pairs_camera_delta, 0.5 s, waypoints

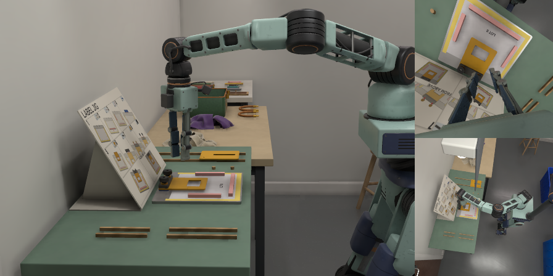R -76 36 1577, 0 97 23, 63 18 -75, 34. Base. Camera 514, -2 -97 -23

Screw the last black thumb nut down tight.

position x=+2 y=-2 z=-1 rotation rx=+0.0 ry=+0.1 rz=-0.4 | base forward=+0 left=+0 turn_left=+0.0
